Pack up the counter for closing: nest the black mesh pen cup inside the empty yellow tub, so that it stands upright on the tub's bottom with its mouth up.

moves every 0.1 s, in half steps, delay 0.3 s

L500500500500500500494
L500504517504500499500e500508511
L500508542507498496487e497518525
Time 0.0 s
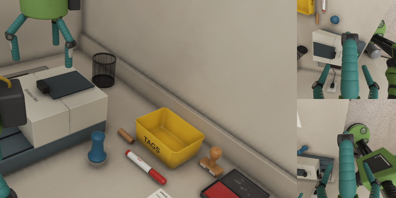C534 R464574305500600500494500400102e417547263 L462575392500600500494500400102e398546390

L502516578513496493500e492526534
L504522607518496490494
L504526627523494489500
L505526634524494487493
L504526636525494486500
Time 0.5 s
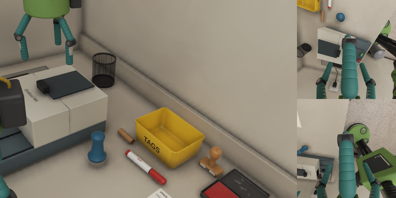C534 R464574305500600500494500400102e417547263 L462578404504600507495507400082e397549395

L504526636525494486494
L504526636525494486500
L504528636525494488494e495528525
L505530634527494487500e496528524
L507534633527494487493e497532525
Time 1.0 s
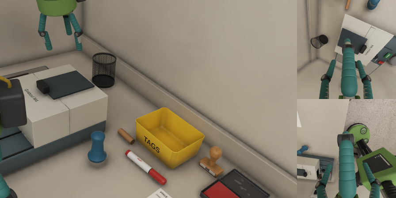C534 R464574305500600500494500400102e417547263 L463584435513596525502525403069e394557403

L507542630525494486500e497538528
L508550626525494486500
L511562620525494486500
L514574612525494486500
L516580597524496487500
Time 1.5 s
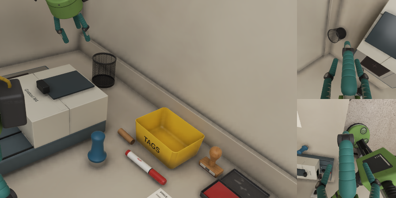C534 R464574305500600500494500400102e417547263 L465591462520589542509541409056e394563408

L515582579523496489500
L515572556518496490500
L513560538514496491500
L510540521511498494500
L504520510
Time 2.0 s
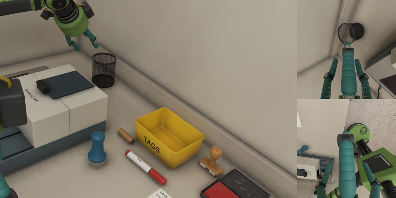C534 R464574305500600500494500400102e417547263 L468610485526577558517556419056e394577415

L503506503
hold
hold
L500502503
L503518514
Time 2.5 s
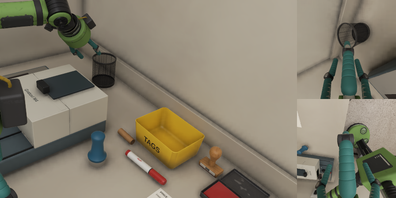C534 R464574305500600500494500400102e417547263 L469615488528573562519559422056e394579417

L506536528
L510554541
L515558548
L514550542
L513536532
L509520517
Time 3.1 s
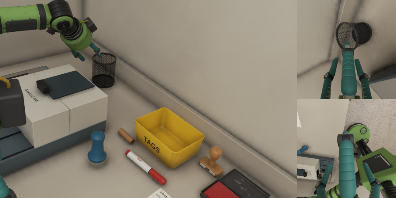C534 R464574305500600500494500400102e417547263 L470620492528573562519559422056e397583417

hold
L501500501
L500498500500500500460
L500500500500500500460
L500500500500500500460
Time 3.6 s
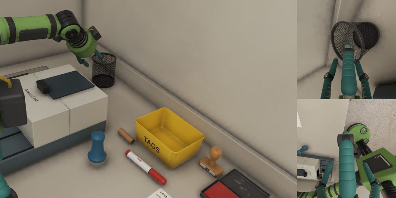C534 R464574305500600500494500400102e417547263 L473628499528573562519559422056e405587416

L500500500500500500460
hold
hold
hold
hold
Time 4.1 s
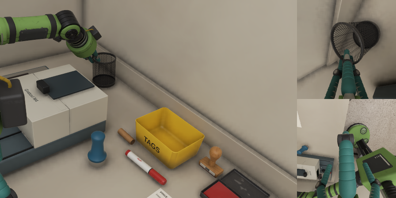C534 R464574305500600500494500400102e417547263 L473628499528573562519559422010e405587416

L501464493
L501428487
L504398482
L501400479
L503430486
hold
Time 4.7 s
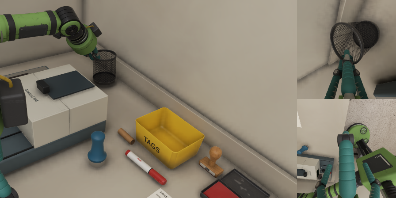C534 R464574306500600500494500400102e417547263 L473623498528573562519559422010e405585416

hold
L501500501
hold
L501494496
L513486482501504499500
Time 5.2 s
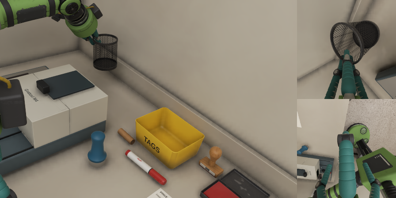C534 R464574305500600500494500400102e417547263 L473610495528573562519559422010e406579413

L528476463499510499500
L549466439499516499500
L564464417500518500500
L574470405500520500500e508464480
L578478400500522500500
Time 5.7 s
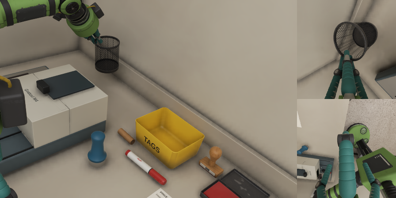C534 R464574305500600500494500400102e417547263 L476607491531573561517559421001e406577412

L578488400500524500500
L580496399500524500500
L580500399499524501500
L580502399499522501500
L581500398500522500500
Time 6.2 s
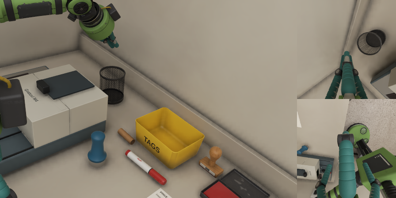C534 R464574305500600500494500400102e417547263 L493601470540573556503559420002e408570408

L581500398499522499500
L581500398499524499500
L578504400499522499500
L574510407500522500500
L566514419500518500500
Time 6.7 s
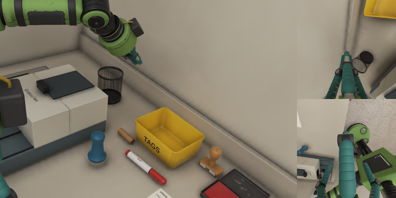C534 R464574305500600500494500400102e417547263 L510601448548573549490559420002e415567402

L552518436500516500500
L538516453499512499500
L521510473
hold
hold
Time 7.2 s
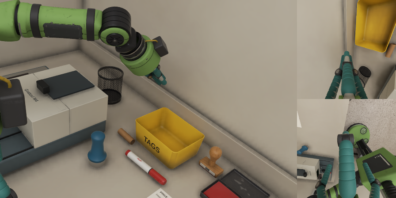C534 R464574305500600500494500400102e417547263 L526603428555573540478559422002e425567395

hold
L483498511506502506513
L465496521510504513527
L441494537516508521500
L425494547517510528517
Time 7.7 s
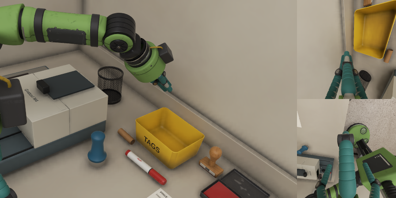C534 R464574305500600500494500400102e417547263 L528605425556573538476559423002e427567394

L417494553520510531500
L417498556520510531517e459486519
L420504556520510531500
L424508560521510532500
L428518564521510532500
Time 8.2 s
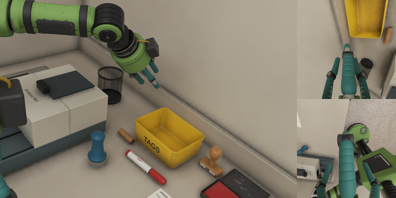C534 R464574305500600500494500400102e417547263 L514603434545577545460562433045e418565399

L437526567520510531500
L451538564519510530500
L469542557517508525500
L486540543513506521500
L497534528510506515500
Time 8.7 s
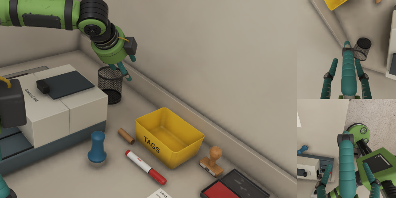C534 R464574305500600500494500400102e417547263 L497607448531578554440560448056e411566404

L502520516
hold
hold
hold
hold
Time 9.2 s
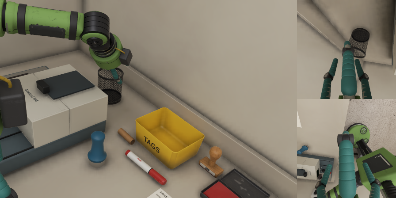C534 R464574305500600500494500400102e417547263 L495614456523577560430555456056e414568404

L506520514
L512538531
L516558544
L519560549
L514554542
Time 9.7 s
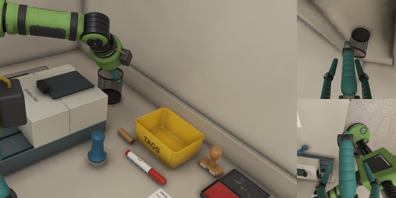C534 R464574305500600500494500400102e417547263 L495616458523577560430556456056e416570404

L512538531
L506520517
L504508507
L501502501
L500500500501500501460
